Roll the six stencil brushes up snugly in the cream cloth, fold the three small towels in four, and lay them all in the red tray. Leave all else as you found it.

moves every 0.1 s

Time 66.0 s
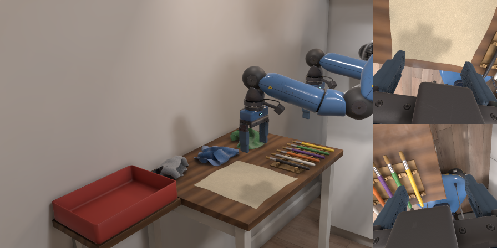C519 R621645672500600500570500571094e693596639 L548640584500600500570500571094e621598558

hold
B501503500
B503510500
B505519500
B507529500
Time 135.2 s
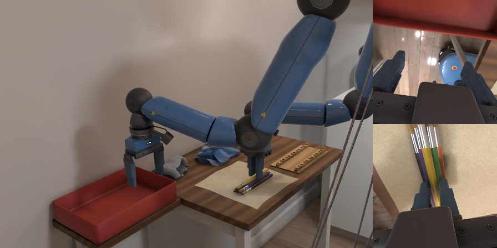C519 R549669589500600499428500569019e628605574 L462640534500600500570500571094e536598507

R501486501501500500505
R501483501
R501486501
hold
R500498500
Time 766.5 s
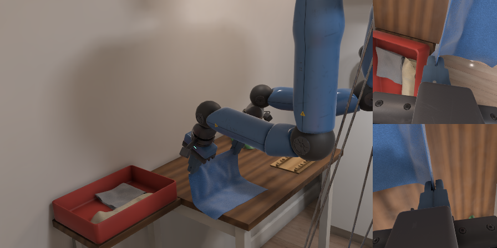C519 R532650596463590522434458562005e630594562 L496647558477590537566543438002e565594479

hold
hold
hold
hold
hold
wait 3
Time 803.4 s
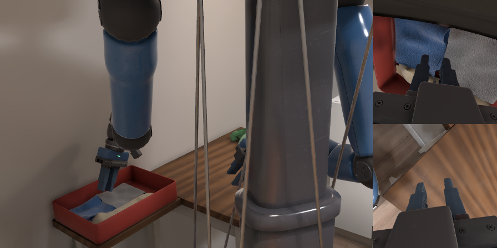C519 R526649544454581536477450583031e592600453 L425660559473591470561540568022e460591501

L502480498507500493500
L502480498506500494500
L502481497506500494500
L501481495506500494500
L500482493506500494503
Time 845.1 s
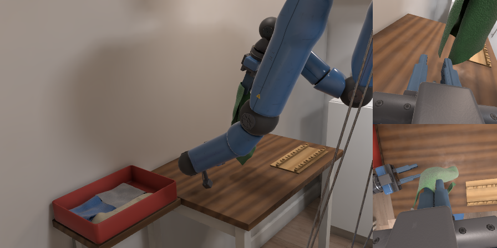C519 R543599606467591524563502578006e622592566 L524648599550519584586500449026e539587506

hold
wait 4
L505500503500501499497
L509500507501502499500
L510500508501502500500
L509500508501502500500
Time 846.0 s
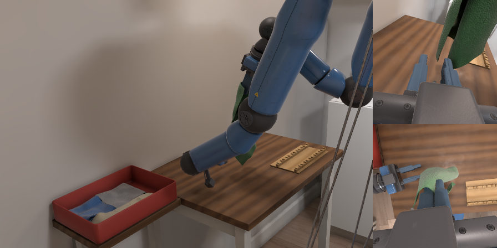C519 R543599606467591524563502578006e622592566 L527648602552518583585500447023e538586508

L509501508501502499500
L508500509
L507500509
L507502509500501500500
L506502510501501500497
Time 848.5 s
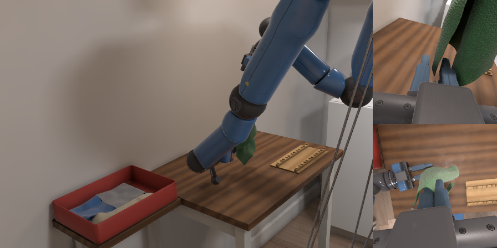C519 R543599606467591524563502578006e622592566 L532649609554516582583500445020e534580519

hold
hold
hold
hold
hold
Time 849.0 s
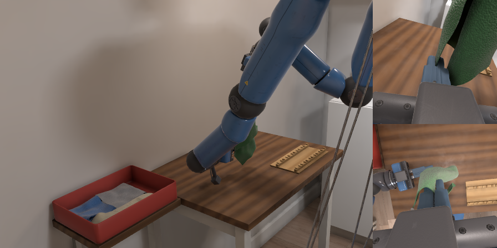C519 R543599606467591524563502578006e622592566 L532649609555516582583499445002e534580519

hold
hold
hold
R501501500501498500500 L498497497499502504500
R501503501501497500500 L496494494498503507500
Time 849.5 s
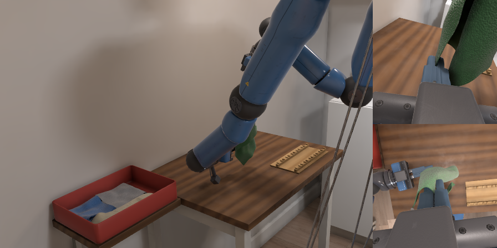C519 R543599606467591524562501579006e622592566 L532649609555517581583501444002e535582517

R502504501501497499500 L496492491497503508500
R503505501501496499500 L494489489497504510500
R503507502501495499500 L493487488496505512500
R502508503501494499500 L492486488495505512500
R502508503502494500500 L492486488495505513500
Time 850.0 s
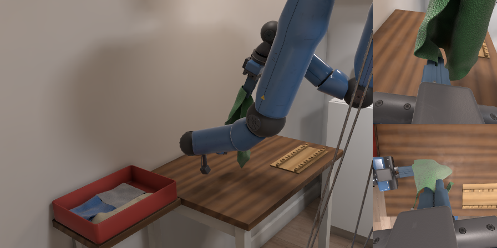C519 R544602607466591523556499583006e625592566 L529644604556533576577511438002e544589505

R503508503502495500500 L492486488496505513500
R503507503501495499500 L493486488496505513500
R503508502501494499500 L493485489495502512500
R503509502501492500500 L494485489493499512500
R503509503500492500500 L495484490493497512500
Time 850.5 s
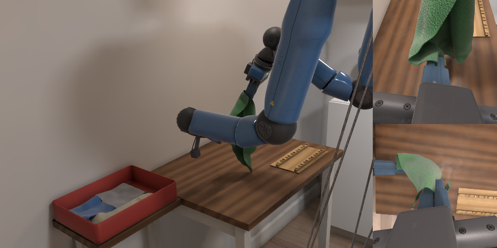C519 R545607609465591522546496589006e628593564 L524636597550553568569522432002e549591498

R503509503500492500500 L495484490494496511500
R504510503500492500500 L495484490494496511500
R504511502500491500500 L495483490493497512500
R503510502501491501500 L495482490493497512500
R503510502501492500500 L495483490493496511500
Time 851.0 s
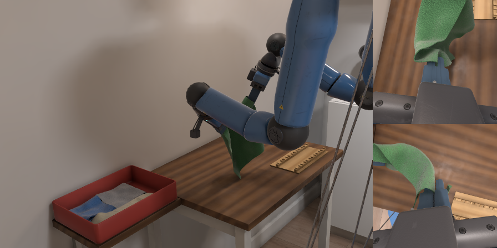C519 R547613610461591516529496596006e632594563 L521626591530572562568530433002e555593493

R504511503500492500500 L495482489493496511500
R504511503500492500500 L495482490494496512500
R502507502500495500500 L497488493496498508500
R501502500500498500500
L500499500500500500500
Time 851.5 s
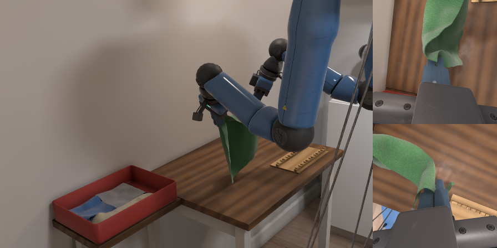C519 R548617611459591511519496598006e633594563 L519619586514581557567535434002e557593491

hold
hold
L500500500
R500500500500500500510 L500500500500500501500
R500500500500500500504 L500499500499500502500
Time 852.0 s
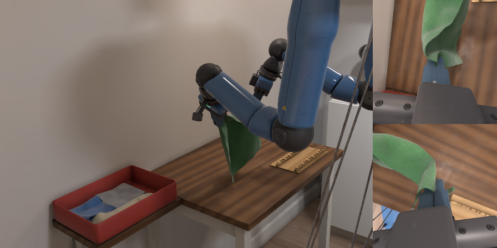C519 R548617611460591511519496598006e633594563 L519619587514581557567535434002e557593491

R500500500500500500513 L500498499498499502500
L499496498498499502500
R500500500500500500522 L499496498499499503500
L500496499499499503500
R501498500 L500494498498499503500
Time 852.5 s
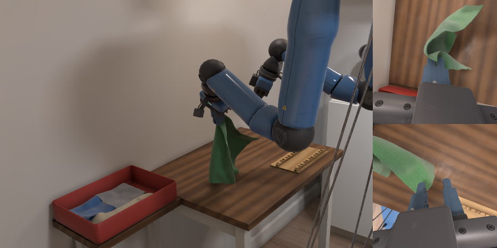C519 R548618611460591511519496598028e633594563 L519617586509583555566536434002e557593492

R505493501 L500490498496498505500
R510488503 L500486498495497506500
R513485504 L500483497495497507500
R513485503500500500503 L500483497496497506500
R508490502 L500489499497498503500
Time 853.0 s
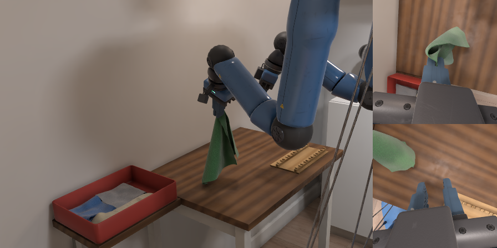C519 R552612613459591512519496598028e634594563 L519611585498588548566537434002e557593494

hold
hold
hold
hold
hold
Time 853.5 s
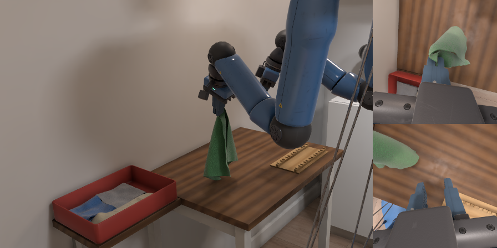C519 R554611613459591511519496598031e634594563 L519609584497588547566537435002e556593495

hold
hold
hold
hold
hold
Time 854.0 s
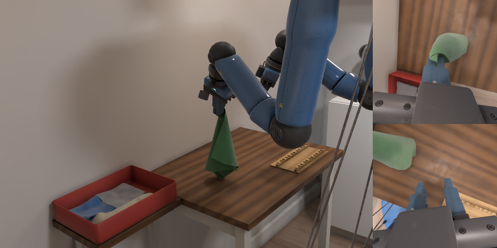C519 R554611613459591511519496598031e634594563 L519609584497588547566537435002e556593495

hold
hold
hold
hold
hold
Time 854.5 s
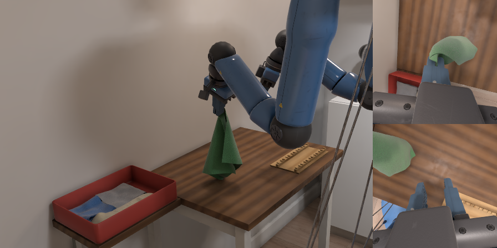C519 R554611613459591511519496598031e634594563 L519609584497588547566537435002e556593495

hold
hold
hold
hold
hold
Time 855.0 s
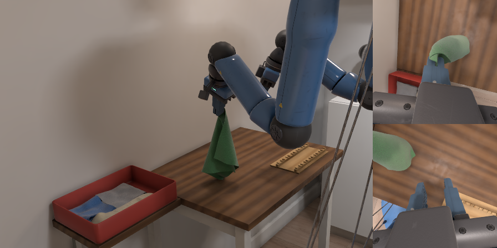C519 R554611613459591511519496598031e634594563 L519609584497588547566537435002e556593495

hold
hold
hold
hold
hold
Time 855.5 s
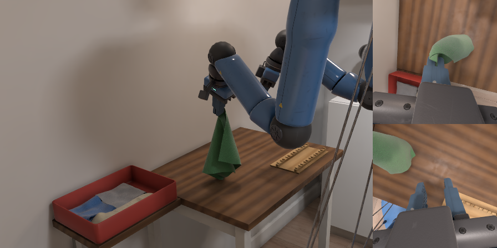C519 R554611613459591511519496598031e634594563 L519609584497588547566537435002e556593495

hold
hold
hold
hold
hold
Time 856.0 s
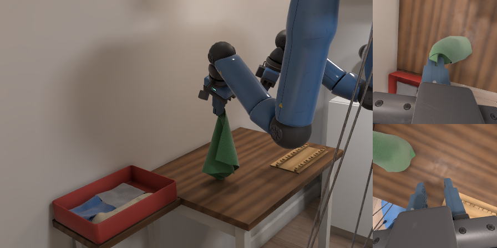C519 R554611613459591511519496598031e634594563 L519609584497588547566537435002e556593495

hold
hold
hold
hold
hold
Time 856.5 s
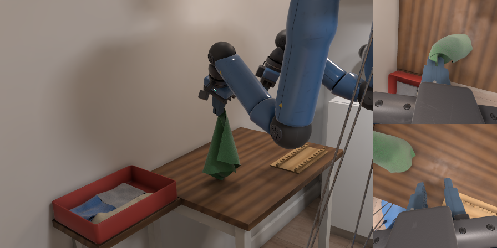C519 R554611613459591511519496598031e634594563 L519609584497588547566537435002e556593495

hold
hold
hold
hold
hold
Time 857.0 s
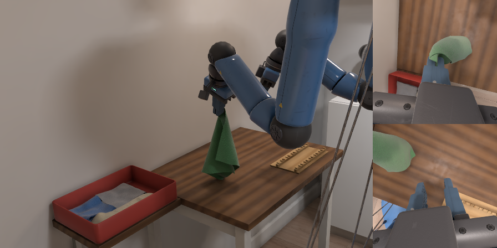C519 R554611613459591511519496598031e634594563 L519609584497588547566537435002e556593495

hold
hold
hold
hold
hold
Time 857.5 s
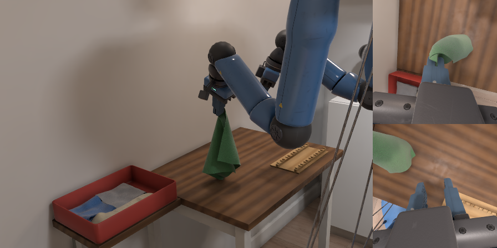C519 R554611613459591511519496598031e634594563 L519609584497588547566537435002e556593495

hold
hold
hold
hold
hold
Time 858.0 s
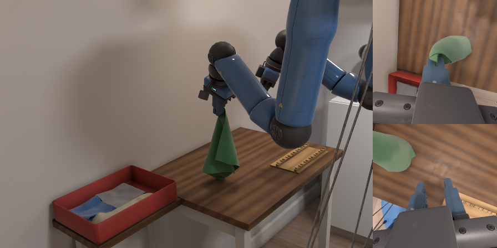C519 R554611613459591511519496598031e634594563 L519609584497588547566537435002e556593495

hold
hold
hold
R500500500500499500500 L500499500501499500500
R501502500501496502500 L500499500501494497500
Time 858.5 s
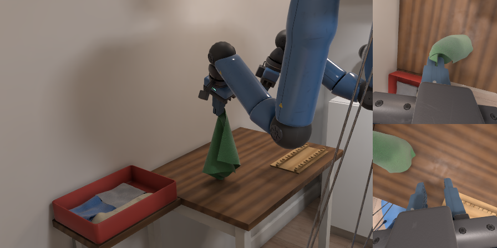C519 R554611613459591511518496598031e634594563 L519609585496588547566537435002e556593495

R501504500501493503500 L500498499501488494500
R501505500501491504500 L500497499501486492500
R501504501502490504500 L501498500501485492500
R501504501502490504500 L500498500501485492500
R501505500502491504500 L500498500501485491500
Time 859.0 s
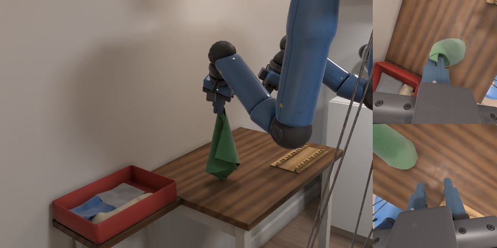C519 R554613613452587506502494600031e637594561 L519608584496588548585528455002e556593495

R501505500502491504500 L500497500501485491500
R502505500502491504500 L500497500501486492500
R502505500501490504500 L500498500501486492500
R501505499501490503500 L500498500501485491500
R500505500502491504500 L500497500501485491500
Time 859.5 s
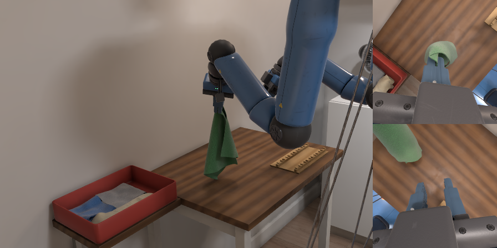C519 R555616613445584499484491598031e639594559 L519607584497587548597513482002e556593495

R501506499502491504500 L499497500501485492500
R501505499501491504500 L499498499501485492500
R501504500502491504500 L500498499501486492500
R501505500502490504500 L500497500501486492500
R501506499501490503500 L500497500501485492500
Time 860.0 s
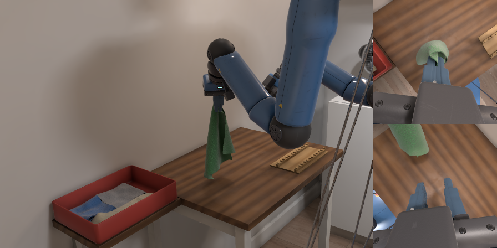C519 R555619613440579492468485594031e640594558 L518605584497587549600498509002e556593495

R501505500501491503500 L500498500501485492500
R501505500502491504500 L500498500501485491500
R501505499502491504500 L499498500502485491500
R501506499502491504500 L499498499502485492500
R501505499502490504500 L500498499501486492500
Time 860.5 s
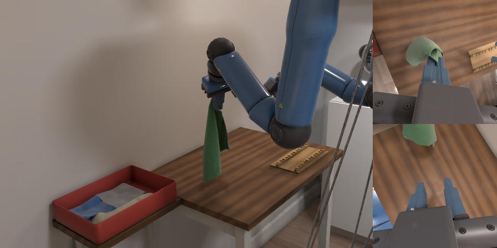C519 R556622613436575483453480586031e639594559 L518604584497586551591481537002e556593495

R501505499501490504500 L500497500501486492500
R501506499501491504500 L500497500501485492500
R501506499501492503500 L500498500501485491500
R500506499499495503500 L500498500500486490500
R499506499496498504500 L500498499499487489500
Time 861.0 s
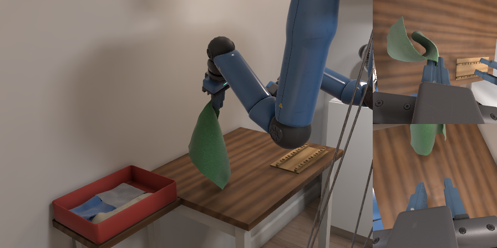C519 R556626612435571474442475578031e638594561 L518603584497586551573467560002e556593495

R498506498495500504500 L500498499499488489500
R498506498495500503500 L501498499499488489500
R499506498494500503500 L501498499499488489500
R499506499494500503500 L500498500499488488500
R498507498495500503500 L500498500499487488500
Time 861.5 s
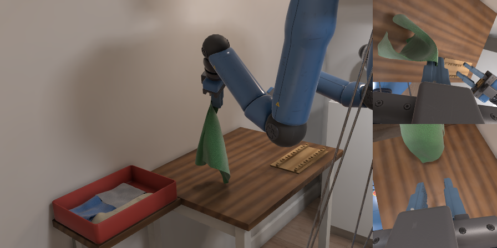C519 R555629611430563466443480580031e637594562 L518602584504587549549455575002e553592497

R498507498495500503500 L501498500499487489500
R499506498495500503500 L501498499499488489500
R498506499495500504500 L500498499499488488500
R498506499494500504500 L500498499499487488500
R498506499494500503503 L501498500499487489500
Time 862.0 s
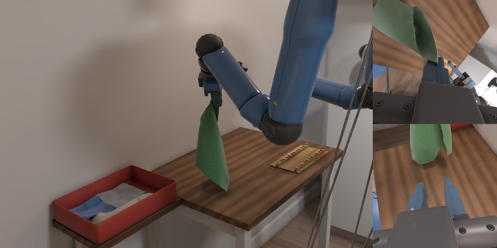C519 R554633610426554460444484582031e636594564 L518601584512586550518449584002e552592499

R498507498495500503500 L501498500498488489500
R498507498495500503500 L500498500498488488500
R498506498495499503500 L500497499499487488500
R498506498495500503500 L500497499499487489500
R498507498494500503500 L500497500499488489500
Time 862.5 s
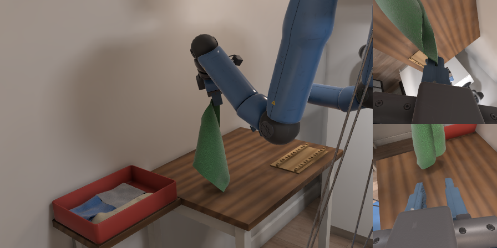C519 R553636610424547455444489582034e635593567 L519600583518584551490451586002e550591499

R498507498494500504500 L500498500499488489500
R498506499495500504500 L500498500499487489500
R498506499495500503500 L501498500499487488500
R498507498495500503500 L501497500499487488500
R498507498495500503500 L500497500499488489500
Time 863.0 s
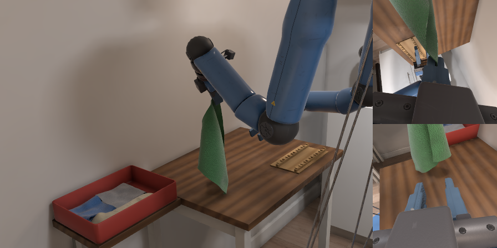C519 R552641609421535450445494583034e633593571 L519599584524581554456459580002e550591499

R497507498494500503500 L499498500499488489500
R497507498494499503500 L500498500499487489500
R498507498495499503500 L500498500499487489500
R498506499495500503500 L500497500499488489500
R499504499 L500498500500493493500
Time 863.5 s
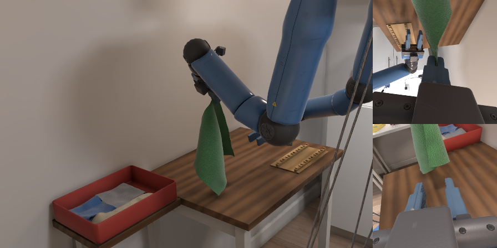C519 R550644608419525447445500583034e630592577 L518598584527576559431473567002e550591497

L500500500500498498500
hold
hold
hold
hold
